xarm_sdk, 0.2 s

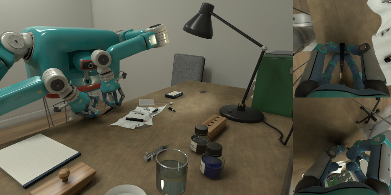R 300 -110 15, -4 63 -78, -5 78 63, 6, tips 0 0 123, 19 0 91, 0 20 91, -19 0 91. L 307 3 28, 6 24 -97, 75 63 20, 15, tips 0 14 122, 14 0 122, 0 -14 122, -14 0 122. Camera 930 -500 315, -63 72 -31, 75 66 -1
right.set_servo_cartesian([300.0, -110.0, 14.8, 141.1, 0.0, -176.4])
right.set_gripper_position(44)
right.move_thumb(0.0, -0.1, 123.2)
right.move_index(18.9, 0.0, 91.4)
right.move_middle(0.0, 19.8, 91.3)
right.move_ring(-19.4, 0.0, 90.7)
left.set_servo_cartesian([306.7, 3.1, 27.9, 168.5, -8.1, 131.5])
left.set_gripper_position(98)
left.move_thumb(0.0, 14.1, 122.0)
left.move_index(13.7, 0.0, 121.8)
left.move_middle(0.0, -13.9, 122.1)
left.move_ring(-13.9, 0.0, 121.9)

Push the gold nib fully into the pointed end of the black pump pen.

right.set_servo_cartesian([300.0, -109.9, 14.8, 141.1, 0.0, -176.4])
right.set_gripper_position(45)
right.move_thumb(0.0, -0.2, 123.3)
right.move_index(18.9, 0.0, 91.2)
right.move_middle(0.0, 19.8, 91.4)
right.move_ring(-19.0, 0.0, 91.3)
left.set_servo_cartesian([307.0, 7.0, 27.6, 169.1, -7.6, 131.5])
left.set_gripper_position(0)
left.move_thumb(0.0, 9.1, 119.6)
left.move_index(7.9, -1.0, 118.9)
left.move_middle(1.0, -7.0, 119.0)
left.move_ring(-7.7, -1.0, 118.8)
